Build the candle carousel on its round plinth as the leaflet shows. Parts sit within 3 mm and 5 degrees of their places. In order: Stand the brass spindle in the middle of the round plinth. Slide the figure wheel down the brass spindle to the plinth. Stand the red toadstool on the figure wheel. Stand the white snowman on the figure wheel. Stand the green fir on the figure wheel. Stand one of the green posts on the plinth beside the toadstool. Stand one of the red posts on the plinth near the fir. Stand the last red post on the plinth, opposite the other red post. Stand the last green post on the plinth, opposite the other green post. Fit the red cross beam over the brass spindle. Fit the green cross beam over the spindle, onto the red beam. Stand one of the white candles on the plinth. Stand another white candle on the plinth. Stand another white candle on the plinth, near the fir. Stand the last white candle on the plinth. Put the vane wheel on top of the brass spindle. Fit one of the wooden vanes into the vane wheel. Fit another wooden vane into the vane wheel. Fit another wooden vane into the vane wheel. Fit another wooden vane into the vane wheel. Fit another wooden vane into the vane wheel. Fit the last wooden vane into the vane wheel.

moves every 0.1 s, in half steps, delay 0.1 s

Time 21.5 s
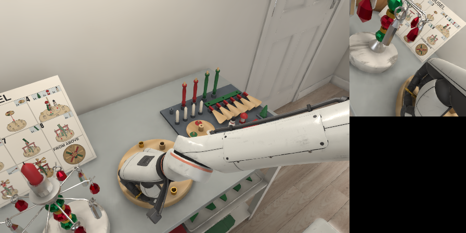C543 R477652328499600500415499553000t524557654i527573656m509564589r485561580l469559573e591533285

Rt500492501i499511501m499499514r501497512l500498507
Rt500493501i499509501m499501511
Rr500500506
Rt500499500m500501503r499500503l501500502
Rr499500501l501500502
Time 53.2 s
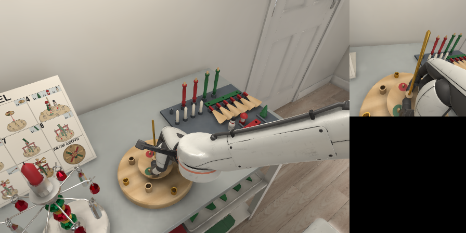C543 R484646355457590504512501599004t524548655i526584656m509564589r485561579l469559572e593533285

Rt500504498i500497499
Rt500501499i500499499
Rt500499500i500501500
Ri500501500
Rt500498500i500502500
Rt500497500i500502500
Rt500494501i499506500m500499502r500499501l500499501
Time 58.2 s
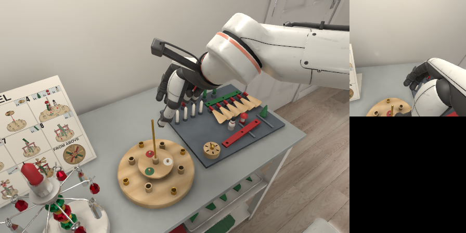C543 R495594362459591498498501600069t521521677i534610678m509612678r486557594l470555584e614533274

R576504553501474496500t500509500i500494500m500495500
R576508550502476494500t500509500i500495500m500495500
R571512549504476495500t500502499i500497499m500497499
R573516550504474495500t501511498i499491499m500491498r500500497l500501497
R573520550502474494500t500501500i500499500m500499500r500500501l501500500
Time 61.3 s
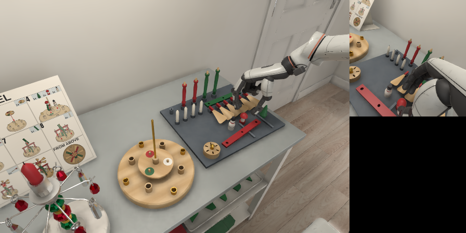C543 R569638411484597479420500560042t521535677i533598678m509599677r486557594l470556585e605539314

R500540497
R500528497
R500516497
hold
R501498498
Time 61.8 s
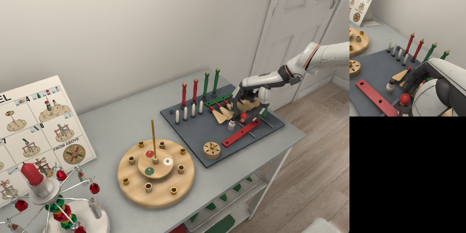C543 R569646411484596479420500560042t521535677i533598678m509599677r486557594l470556585e606540316

hold
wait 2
Rt500505500i500496500m500496500
hold
Rt500505500i500496500m500496500
Rt500504500i500496500m500496500
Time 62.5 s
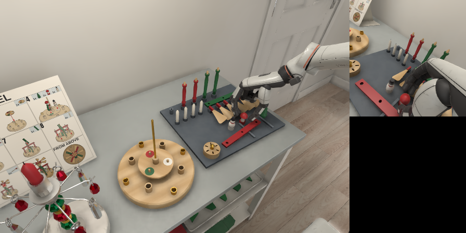C543 R569646411484597479420500560033t521540677i533594678m509595677r486557594l470556585e606540316

Rt500504500i500496500m500496500
Rt500504500i500496500m500496500
Rt500504500i500496500m500496500
Rt500504500i500496500m500496500
Rt500499500i500496500m500501500
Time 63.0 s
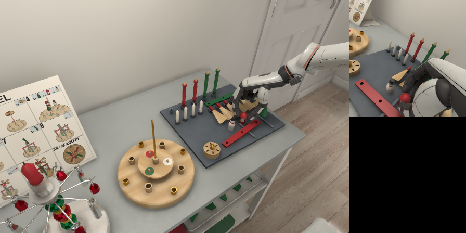C543 R569646411484597479420500560024t521544677i533589678m509590678r486557594l470556585e606540316

Ri500495500
Rt500505499i500499500m500498500r500500499
Rt501510498i500499499m500496499r500500496l501501497
Rt501508498i500501499
Rt501505499m500498499r500500496l501500496
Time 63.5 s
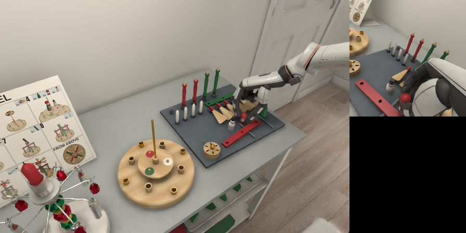C543 R569646411484597479420500560022t521546677i534588678m509590678r486557591l470556582e606540316

Ri499498500m500497499r500500496l500500496
Rt500505499r500500496
Rr500501496l501501497
Rt500506498i500497499m500496499r500501496l501501497
Rr500501496l501501497
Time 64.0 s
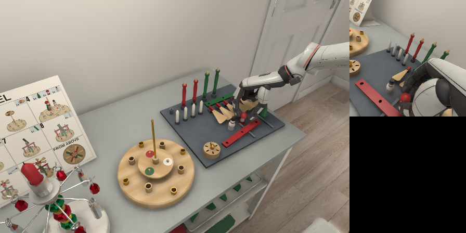C543 R569646411484597479420500560022t522545677i533588678m509590678r486557585l470557577e606540316

Rl500501497
Rt500507498r499501497
Rr499502498l500501498
Rr499502498l500501498
Rr500502498
R501488498t500508498i499497499r500502498
R501470498
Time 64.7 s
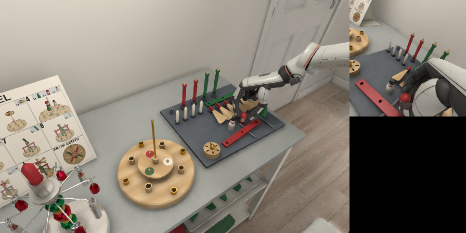C543 R569646411484596479420500560022t522545676i534587678m509589678r486560580l469559573e606540316

R497448497m499495498
R494432495
R477428486500496500500
R453438472500490500500
R431448461500488500500
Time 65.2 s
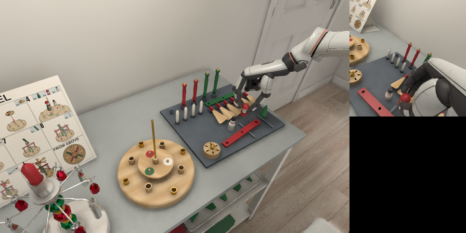C543 R565630409485597479418500558021t521546676i533587678m508589678r486561580l469559572e604537308

R421460455500486500500
R414470450497484500500
R413478448499484502500
R412482450499486502500
R413488451499486502500
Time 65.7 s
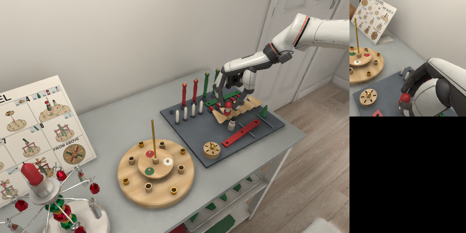C543 R545622398488597477412500547021t521546676i533587678m508589678r486561580l469559572e601535302

R412492450499486502500
R412492450500486503500
R413494451500486503500
R413498451500484503500
R412502450500484503500
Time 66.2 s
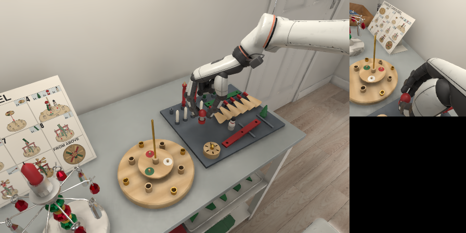C543 R518620383492597475406501533021t521546676i533587678m508589678r486561580l469559572e595535300

R416504451499486502500
R414508450499486502500
R415512452499486504500
R416518451499486504500
R421526455500488503500
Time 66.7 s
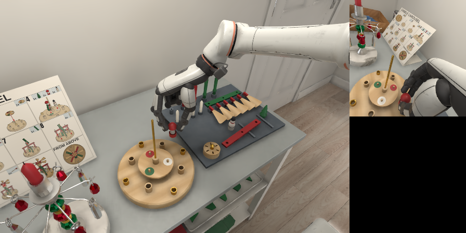C543 R494622369496596474402501519021t521546676i533587678m508589678r486561580l469559572e588537303

R437530463500490503500
R460534477500494503500
R481526489500498503500
hold
hold
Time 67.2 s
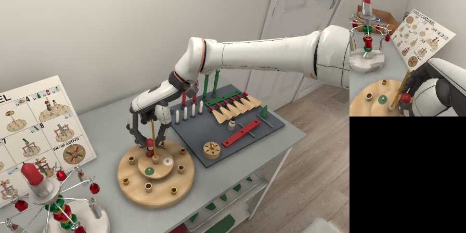C543 R481630362498596474401501512021t521546676i533587678m508589678r486561580l469559572e582539306

hold
hold
hold
R504498501
hold
R504498501
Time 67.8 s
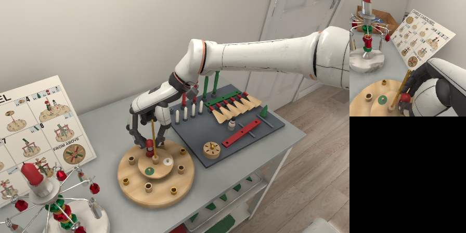C543 R481630362497596474401500512021t521546676i533587678m508589678r486561580l469559572e582539306

hold
hold
hold
R502502501502500504500
R500506503502500507500
R500508503502500507500
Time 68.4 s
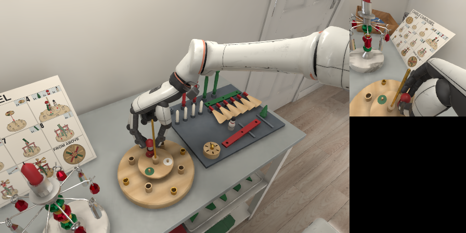C543 R481631363495597475401498512021t521546676i533587678m508589678r486561580l469559572e583539306

R502508501t499508498i500496499
R501506498
R501506498
R501506498
R504506498
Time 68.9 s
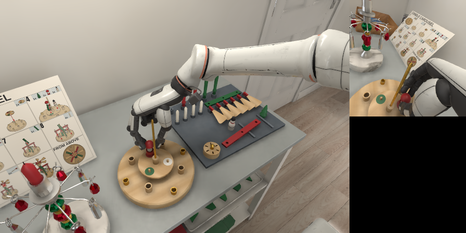C543 R481633363493597475401496512021t521546676i534587678m508589678r486561580l469559572e582539306

R504506498
R503506500
hold
R501500498
hold
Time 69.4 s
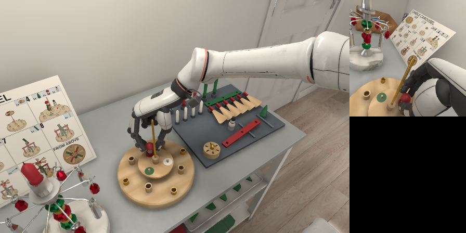C543 R481635363493597475401496512021t520546676i534587678m508589678r486561580l469559572e582539307

hold
R503498500t501507499i499497499
Rt500503499i500499499m500498499
Rt500500499i500501500m500501500
Rt500499500
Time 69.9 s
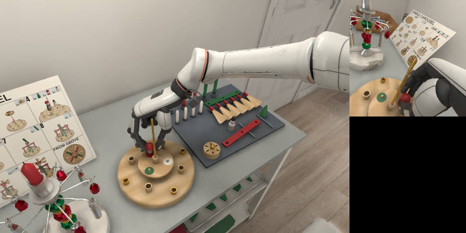C543 R481635363493597475401496512022t520545676i534587677m508589678r486561580l469559572e582539307

Rt500498500i500502500m500502500
Rt500498500i500503500m500502500
Rt500496500i500504500m500504500
Rt500494500i500507500m500505500r500500504l501497503
Rt501495500r500498505l501497508
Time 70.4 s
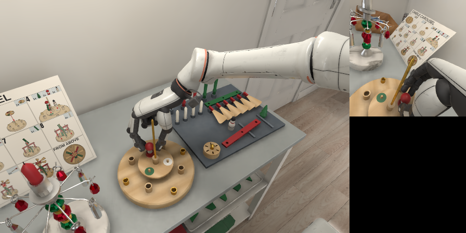C543 R481635363493597475401496512030t520541676i534591678m508593678r486561580l469559573e582539307

Rt501496500r500497510l500499506
Rl500499504
Rr500500505l500500502
Rr500500503l501500502
Rr500500503l501500502
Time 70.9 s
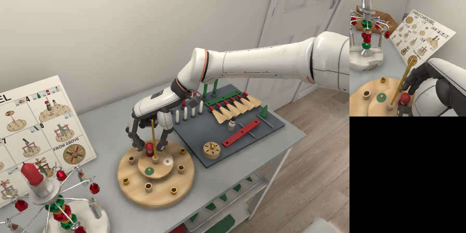C543 R481635363493597475401496512038t521536676i534596677m508596678r486558591l469556581e582539307

Rl501500502
Rr500499502l500500502
R503482500l500500502
R503458500
R509444502500506500500l501499501
R516448506500514500500l501499501
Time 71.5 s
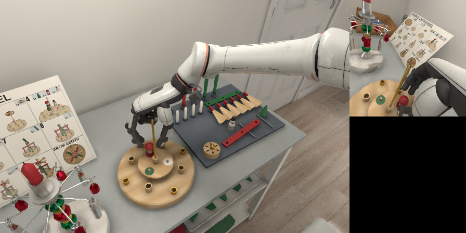C543 R482628363493597475401496514038t521536676i534596677m508596678r486557594l469556584e584538304

R527458512500522500500
R538468516501532498500
R543476517501536498500
R544482519503536500500
R546488520503538497500
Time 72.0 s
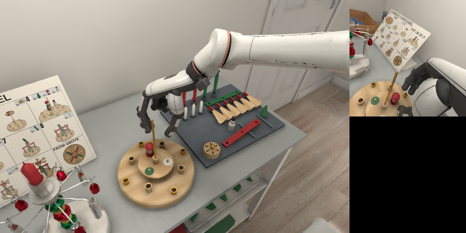C543 R491620368486597479409496542038t521536676i534596677m508596678r486557594l470555584e594534294

R543490517503538497500
R541492519503536497500
R541492519503536497500
R541494519503538497500
R541496519503536497500
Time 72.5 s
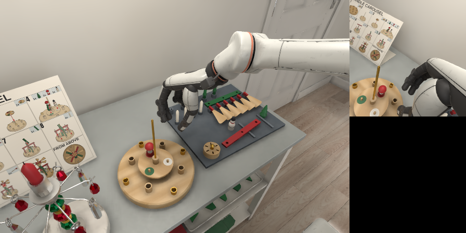C543 R502618374481597486430497572038t521536676i534596677m508596678r486557594l470555584e602532284

R543498520501536496500
R541500519501538496500
R541500519502538494500
R541500519502536494500
R541502519501536496500
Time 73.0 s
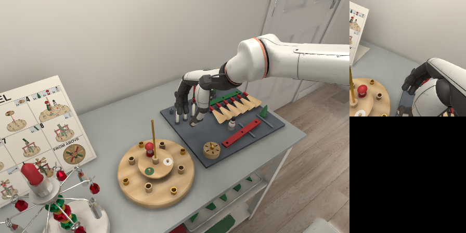C543 R513618380479598493460498592038t521536676i534596677m508596678r486557594l470555584e607532277

R540502520501538496500
R540502520501538496500
R540504520501538496500
R541506519499538494500
R539506519499536494500
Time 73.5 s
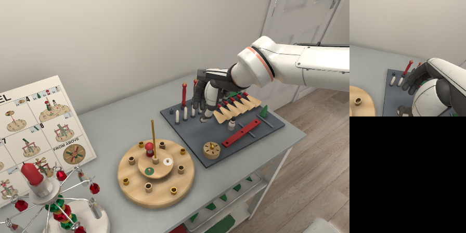C543 R524619386479598500495499600038t521536676i534596677m508596678r486557594l470555584e609533276

R540506520501538496500
R540508520501538496500
R540508520499538494500
R540510520498538496500
R540512520498538496500
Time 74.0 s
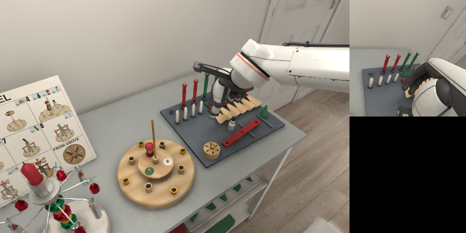C543 R535621391482598506530499595038t521536676i534596677m508596678r486557594l470555584e606532278

R540514520498538496500
R539514522498538496500
R540516520498538496500
R540518520498538496500
R540520520498538496500
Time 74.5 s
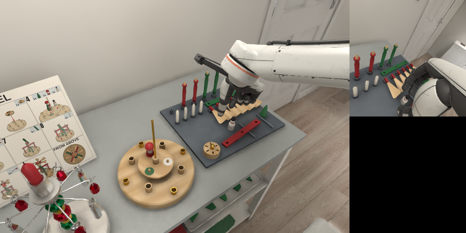C543 R546625397487599510563500578038t521536676i534596677m508596678r486557594l470555584e601533285

R539526522497538497500
R537532521497538497500
R531536516500530497500
R522538511500520497500
R513528506498510499500
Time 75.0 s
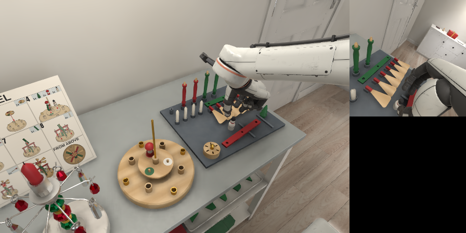C543 R554633402491599512582500557038t521536676i534596677m508596678r486557594l470555584e595534293

hold
hold
hold
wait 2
R500500497
hold
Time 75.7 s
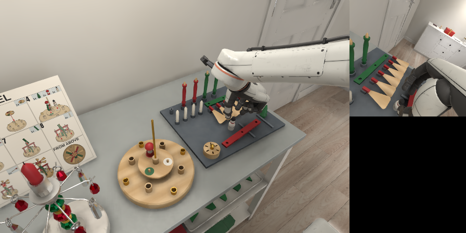C543 R555635403492599512583500555038t521536676i534596677m508596678r486557594l470555584e593534296

hold
R503520500m501499500
R503542500t500501500i500501500
R503554500t501506499i499498500m500497499r500501498l500501498
R503552500t500501500i500501500m500499500r500501500l500501500
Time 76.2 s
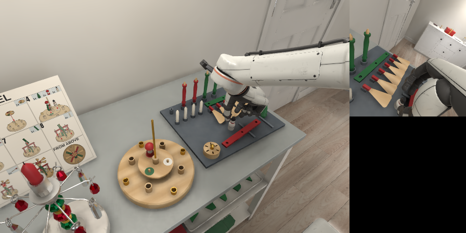C543 R555642403492599511583500555038t521537676i534596677m509596678r486557594l470555584e591535298

R503540500t500505499i500498500m500497499r500500498l500500499
R501528498t500498501i500500501m500501501r500500501l500500501
R501512498t500501500i500499500m500499500
Rt500497501m500502501
Rm500501500
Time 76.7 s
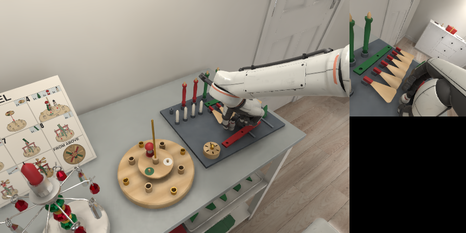C543 R556650403492599512583500555034t521539676i534595678m509594678r486557593l469556584e589536301

hold
Rt500502500i500499501m500497500
Rt500505500i500497501m500495500
Ri500496500m500495500
Rt500504500i500494500m500495500
Rt500504500i500494500m500495500
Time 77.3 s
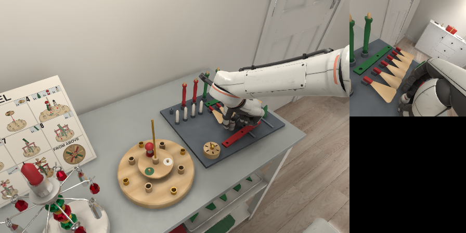C543 R556650403492599511583500555026t522543677i534591678m509590678r486557594l469556584e589536301

Rt500504500i500495500m500495500
Rt500504500i500494500m500495500
Rt500504500i500494500m500495500
R501500498t500499500i500494500m500500499
Rt500503499i500499499m500498499
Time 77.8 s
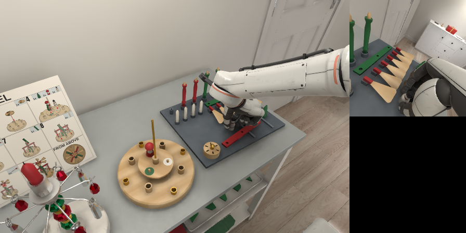C543 R556650403492599512583500555017t522545677i534583679m509584679r486557594l469556584e589536301

Rt500508497i499498498m500497498r500500497l501500498
Rt501510498r500500496l501501496
Rt500507498r500500496
Rr500500496l501501496
Rr500500496l500501497
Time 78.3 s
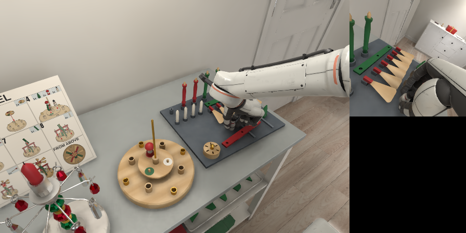C543 R556650403492599511583500555016t522547676i534584678m509584678r486557589l470557580e589536301

Rr500500496l500501497
Rr499501496l500501497
R501494498t500507498i499497499r499501496l500501497
R501478498r500501496l500501497
R495460496500498500500m500496499r500501497l500501497
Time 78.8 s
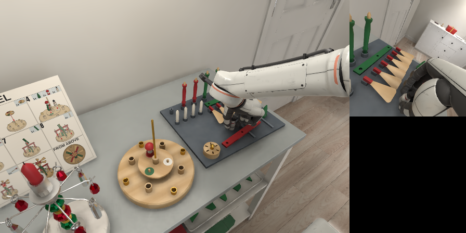C543 R556648403492599512583500555016t522547676i533584678m509584678r486558583l469559575e590536300

R482440485500494500500r500502497
R465426473500492500500i500496499
R451430459500488500500t500508498r499502498l500500499
R437444450500482500500m499496498
R431456445499480502500
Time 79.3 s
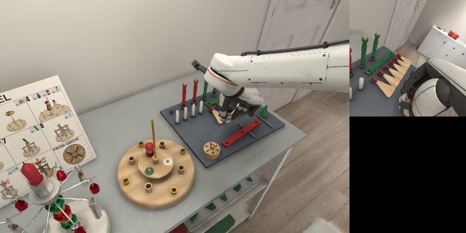C543 R545632394491599511577499563016t522547676i534583678m509584678r486560579l469559572e594534291

R426464441499480502500
R425476440499480502500
R422482440499480502500
R419488438497478500500
R420494436497478500500
